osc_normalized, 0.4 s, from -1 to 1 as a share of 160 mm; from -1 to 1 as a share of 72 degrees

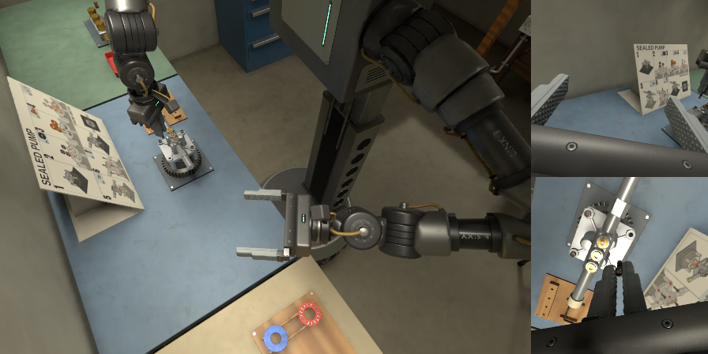R 524 -65 201, -1 0 -100, 73 69 -1, 9. L 457 332 304, 84 -54 -7, -55 -84 -5, 110. Base. Camera 553 571 868, -26 -47 -84, -88 48 1

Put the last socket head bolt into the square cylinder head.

[0.027, 0.125, -0.293, -0.001, 0.001, 0.213, 1.00, 0.000, 0.000, 0.000, 0.000, 0.000, 0.000, -1.00, 0.000, 0.000, 0.000]
